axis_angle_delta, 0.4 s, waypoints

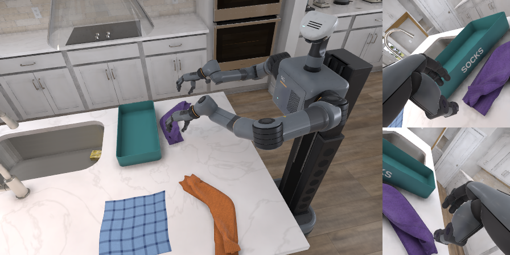R 540 -413 122, 33 -11 -94, 88 -31 35, 47, tips 17 15 124, 26 78 124, 6 79 125, -15 79 121. L 637 -100 110, 25 -7 -97, -91 33 -26, 46, tips 17 -15 123, 26 -78 125, 6 -78 124, -15 -79 121. Base. Camera 714 810 899, -12 -74 -66, -98 20 -5

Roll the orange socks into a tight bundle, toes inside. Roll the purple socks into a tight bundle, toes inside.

right position: 0.0 0.1 0.1; gripper: 4.7; thumb: 0.0 0.0 0.0; index: 0.0 0.0 0.0; middle: 0.0 0.1 -0.1; ring: 0.0 0.0 0.0
left position: -0.8 15.9 -2.4; rotation: 0.25 0.82 -0.52 18.8; gripper: 4.7; thumb: 0.0 0.0 0.0; index: 0.0 -0.1 0.0; middle: 0.0 0.0 0.0; ring: 0.0 0.0 0.0
